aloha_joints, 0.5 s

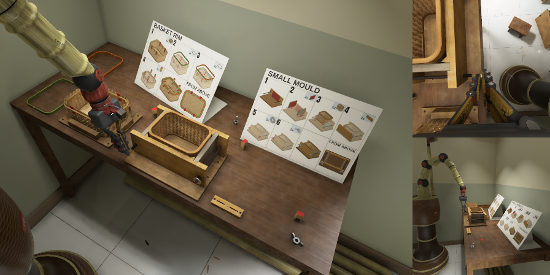R joints -21 18 41 95 -38 28 -68, 548 116 83, 16 -25 -95, -83 -55 0, 2. Torso joints 289. Base. Camera 474 -556 869, 34 57 -75, 89 -45 6
[-0.372, 0.306, 0.709, 1.658, -0.662, 0.491, -1.192, 0.01, 0.289, 0.000, 0.000, 0.000]

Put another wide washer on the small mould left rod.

[-0.375, 0.329, 0.699, 1.637, -0.652, 0.499, -1.205, 0.00, 0.289, 0.000, 0.000, 0.000]
